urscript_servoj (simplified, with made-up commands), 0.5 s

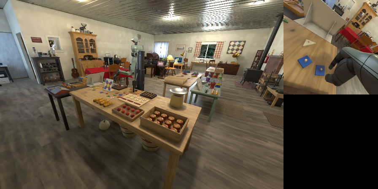R joints 16 5 103 -38 -102 76, 466 -236 110, 0 0 -100, -21 -98 0, 10, tips 19 36 149, 21 77 150, 8 53 88, -13 48 79. Torso joints 758. Base. Camera 2020 1599 756, -75 -53 -38, -59 81 3
servoj([0.2792, 0.0841, 1.8001, -0.6569, -1.7810, 1.3293])
rq_move(233)
set_thumb([0.019, 0.036, 0.149])
set_index([0.021, 0.077, 0.150])
set_middle([0.008, 0.053, 0.088])
set_ring([-0.013, 0.048, 0.079])
set_torso([0.758])
set_base([0.000, 0.000, 0.0000])

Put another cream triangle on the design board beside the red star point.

servoj([0.4899, 0.1160, 1.8095, -0.6170, -1.6619, 1.1103])
set_thumb([0.019, 0.035, 0.149])
set_index([0.020, 0.077, 0.150])
set_middle([0.008, 0.052, 0.090])
set_base([0.000, 0.000, 0.0002])
